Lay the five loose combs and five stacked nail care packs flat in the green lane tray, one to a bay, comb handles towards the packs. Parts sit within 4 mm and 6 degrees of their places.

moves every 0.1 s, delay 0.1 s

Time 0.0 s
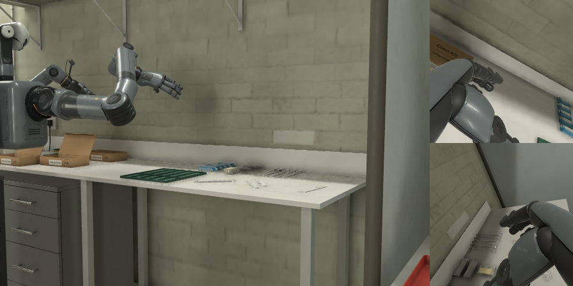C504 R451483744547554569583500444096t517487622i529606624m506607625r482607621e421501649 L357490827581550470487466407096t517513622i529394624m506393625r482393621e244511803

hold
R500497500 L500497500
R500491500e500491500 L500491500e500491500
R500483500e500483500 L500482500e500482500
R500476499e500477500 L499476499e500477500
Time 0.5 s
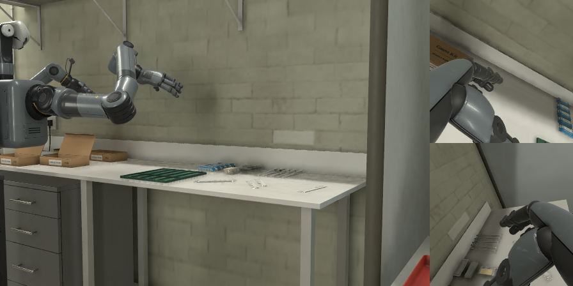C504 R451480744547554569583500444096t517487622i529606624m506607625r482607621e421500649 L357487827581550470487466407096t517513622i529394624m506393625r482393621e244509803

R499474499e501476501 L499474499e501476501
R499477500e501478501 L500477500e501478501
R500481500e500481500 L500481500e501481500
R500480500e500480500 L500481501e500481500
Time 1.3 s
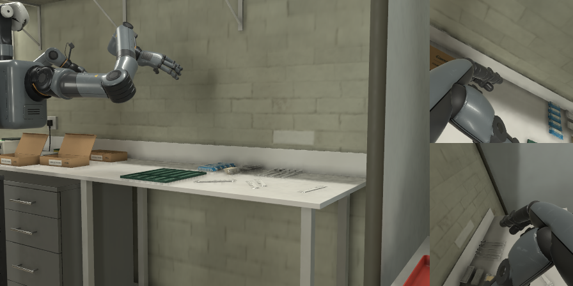C504 R451463744547554569583500444096t517487622i529606624m506607625r482607621e421482649 L357470827581550470487466407096t517513622i529394624m506393625r482393621e244492803

hold
L500499500
hold
hold
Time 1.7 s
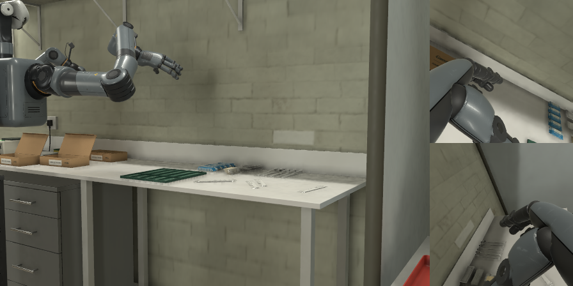C504 R451464744547555569583500444096t517487622i529606624m506607625r482607621e421482649 L357470827581550470487466407096t517513622i529394624m506393625r482393621e244491803

B500500497
B500500490
B500500481
B500500472
R501500498 L502500499 B500500464
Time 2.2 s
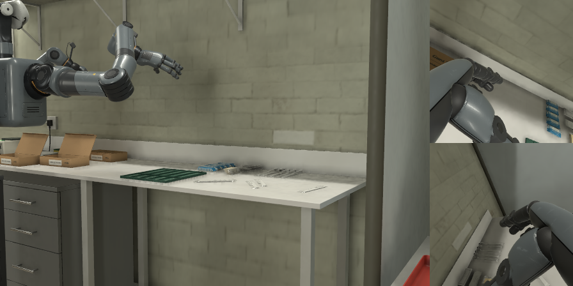C504 R453463739550554568581500441096t517487622i529606624m506607625r482607621e419481643 L361470825580550467484466407096t517513622i529394624m506393625r482393621e249491805

B500500457
L501499498 B500500451
R500500499 B500500445
B500500439
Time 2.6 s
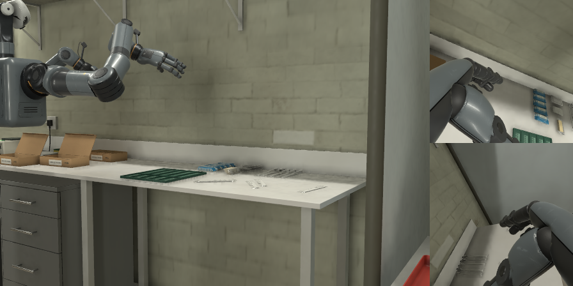C504 R457464721557554562574500432096t517487622i529606624m506607625r482607621e413482632 L376470817576550459474466410096t517513622i529394623m506393625r482393621e261491810

R500499499 B500500434
L501500499 B500500429
B500500424
R500500499 B500500420
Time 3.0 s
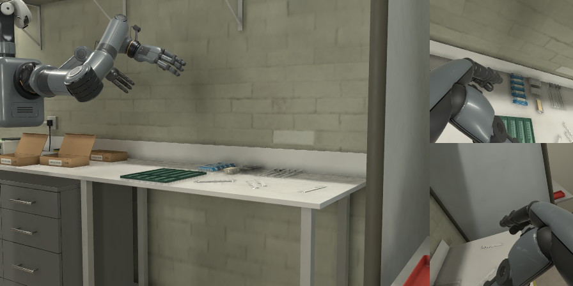C504 R460463690567554550559500419096t517487622i529606624m506607625r482607621e400482611 L399470799567550445457466417096t517513622i529394623m506393625r482393621e284491815

B500500418
R499500499 B500500416
B500500414
B500500414
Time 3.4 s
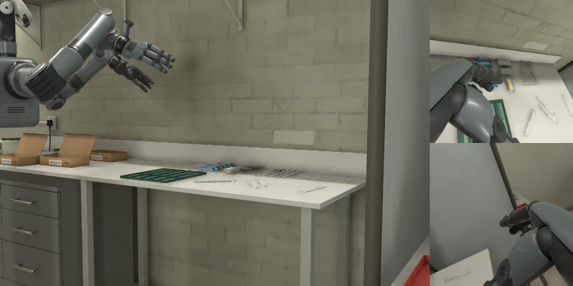C504 R455464651577554532538500408096t517487622i529606624m506607625r482607621e377482589 L422470772552550430438466429096t517513622i529394623m506393625r482393621e315491814

B500500415
B500500416
B500500418
B500500421
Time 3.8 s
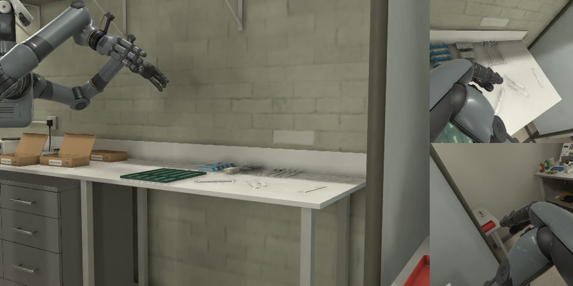C504 R440464613583555512514500401096t517487622i529606624m506607625r482607621e349482572 L439470738533550420422466447096t517513622i529394623m506393625r482393621e345491806

B500500424
B500500428
B500500433
B500500440
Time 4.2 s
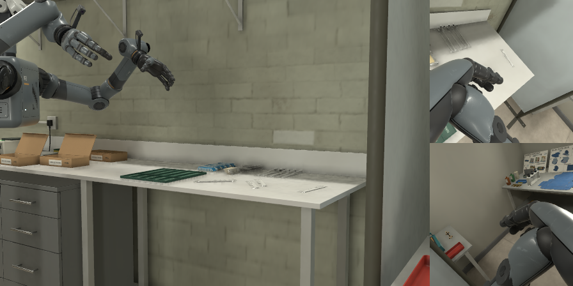C504 R419464583584554493491500400096t517487622i529606623m506607625r482607621e321482564 L446470705514550414412466466096t517513622i529394623m506393625r482393621e370491793

R500499501 B500500446
B500500452
L500500502 B500500458
R501500501 B500500466
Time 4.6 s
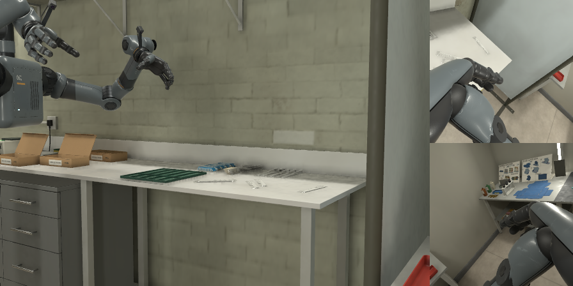C504 R397463562581554478473500404096t517487622i529606623m506607625r482607621e296482562 L446470678498550413408466483096t517513622i529394623m506393625r482393621e389491777

B500500474
B500500482
L500500502 B500500489
R501500502 B501500496
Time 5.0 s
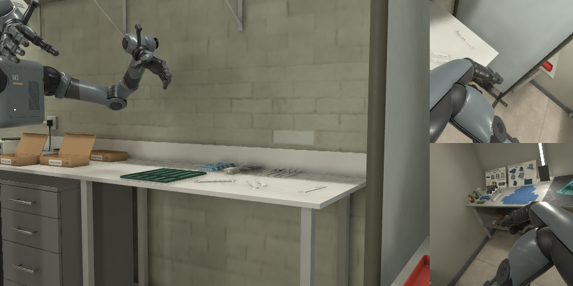C504 R389464556579554472467500406096t517487622i529606623m506607625r482607621e289482562 L445470668492550414407466489096t517513622i529394623m506393625r482393621e393491772

B506500500
L501500501 B514500501
B523500501
B532500500
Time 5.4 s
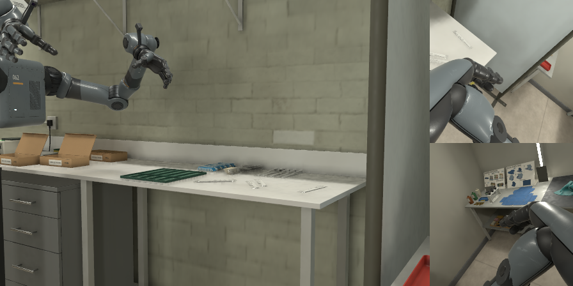C504 R389463556579554471466500406096t517487622i529606623m506607625r482607621e291482562 L446469668491550414406466490096t517513622i529394624m506393625r482393621e397491771

B540500500
B547500500
B553500500
B558500500
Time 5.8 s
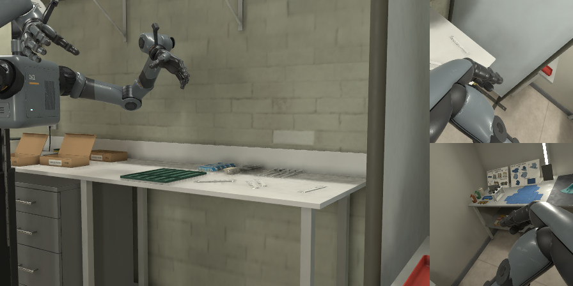C504 R406463552579554472466500406096t517487622i529606623m506607625r482607621e307482559 L463470664491550414407466490096t517513622i529394623m506393625r482393621e413491768

B562500500
B566500500
B569500500
B571500500
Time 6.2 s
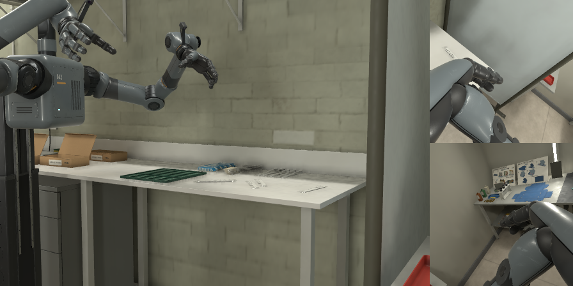C504 R436463547579554471466500406096t517487622i529606623m506607625r482607621e341482552 L493470659491550414407466490096t517513622i529394624m506393625r482393621e446491762

B570500500
B570500500
R499499500 B568500500
B565500500
